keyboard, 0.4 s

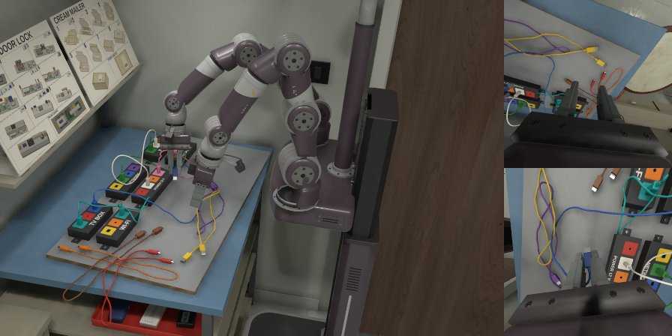R -197 934 1546, 1 97 -24, -100 -1 -9, 15. L -104 871 1293, -24 97 2, -9 0 -100, 36. Base. Camera 1074, 3 51 86, 100 -6 0

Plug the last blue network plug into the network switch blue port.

R> a22 r8 w21 i10 q12 j2 x5
